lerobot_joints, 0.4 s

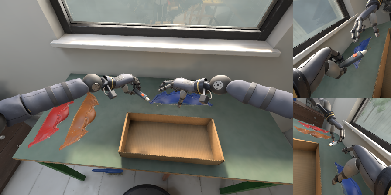R joints 70 55 -88 102 107 -24 -25, 537 -113 935, 6 39 -92, 58 74 35, 96, tips 15 -12 123, 24 105 125, 6 106 125, -10 40 66, -21 39 59. L joints 64 44 -82 95 80 -21 -1, 589 55 925, 15 -40 -90, -63 66 -40, 16, tips 15 -32 124, 21 -63 125, 3 -63 125, -13 -58 121, -27 -60 109. Torso joints 714. Base. Head 0 50. Camera 127 0 1421, 64 0 -77, 0 -100 0
{"right_j1.pos": 69.6, "right_j2.pos": 55.5, "right_j3.pos": -88.1, "right_j4.pos": 102.2, "right_j5.pos": 106.8, "right_j6.pos": -23.6, "right_j7.pos": -24.8, "right_grip.pos": 100, "right_thumb_x.pos": 15.2, "right_thumb_y.pos": -12.2, "right_thumb_z.pos": 123.0, "right_index_x.pos": 23.6, "right_index_y.pos": 104.7, "right_index_z.pos": 124.7, "right_middle_x.pos": 6.2, "right_middle_y.pos": 106.2, "right_middle_z.pos": 125.5, "right_ring_x.pos": -9.7, "right_ring_y.pos": 40.0, "right_ring_z.pos": 66.1, "right_little_x.pos": -21.5, "right_little_y.pos": 39.0, "right_little_z.pos": 59.4, "left_j1.pos": 64.3, "left_j2.pos": 43.7, "left_j3.pos": -81.8, "left_j4.pos": 94.9, "left_j5.pos": 80.3, "left_j6.pos": -21.2, "left_j7.pos": -0.6, "left_grip.pos": 17, "left_thumb_x.pos": 15.4, "left_thumb_y.pos": -32.0, "left_thumb_z.pos": 123.5, "left_index_x.pos": 20.5, "left_index_y.pos": -63.1, "left_index_z.pos": 125.1, "left_middle_x.pos": 3.3, "left_middle_y.pos": -63.2, "left_middle_z.pos": 125.3, "left_ring_x.pos": -12.6, "left_ring_y.pos": -57.6, "left_ring_z.pos": 121.2, "left_little_x.pos": -27.4, "left_little_y.pos": -60.2, "left_little_z.pos": 109.4, "t1.pos": 714.0, "forward.pos": 0.0, "left.pos": 0.0, "turn_left.pos": 0.0, "pan.pos": -0.1, "tilt.pos": 50.1}

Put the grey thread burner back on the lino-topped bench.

{"right_j1.pos": 77.8, "right_j2.pos": 51.3, "right_j3.pos": -98.7, "right_j4.pos": 98.9, "right_j5.pos": 66.7, "right_j6.pos": -27.7, "right_j7.pos": 28.8, "right_grip.pos": 100, "right_thumb_x.pos": 15.2, "right_thumb_y.pos": -12.5, "right_thumb_z.pos": 123.8, "right_index_x.pos": 23.6, "right_index_y.pos": 105.8, "right_index_z.pos": 124.6, "right_middle_x.pos": 6.2, "right_middle_y.pos": 106.4, "right_middle_z.pos": 125.5, "right_ring_x.pos": -9.8, "right_ring_y.pos": 40.4, "right_ring_z.pos": 66.7, "right_little_x.pos": -21.2, "right_little_y.pos": 39.0, "right_little_z.pos": 60.2, "left_j1.pos": 64.1, "left_j2.pos": 37.5, "left_j3.pos": -76.3, "left_j4.pos": 91.2, "left_j5.pos": 49.0, "left_j6.pos": -43.2, "left_j7.pos": 37.3, "left_grip.pos": 2, "left_thumb_x.pos": 18.4, "left_thumb_y.pos": -62.0, "left_thumb_z.pos": 110.5, "left_index_x.pos": 20.1, "left_index_y.pos": -44.5, "left_index_z.pos": 118.1, "left_middle_x.pos": 4.1, "left_middle_y.pos": -52.1, "left_middle_z.pos": 120.4, "left_ring_x.pos": -12.6, "left_ring_y.pos": -57.6, "left_ring_z.pos": 121.3, "left_little_x.pos": -27.4, "left_little_y.pos": -60.1, "left_little_z.pos": 109.4, "t1.pos": 714.1, "forward.pos": 0.0, "left.pos": 0.0, "turn_left.pos": 0.0, "pan.pos": -0.2, "tilt.pos": 50.1}
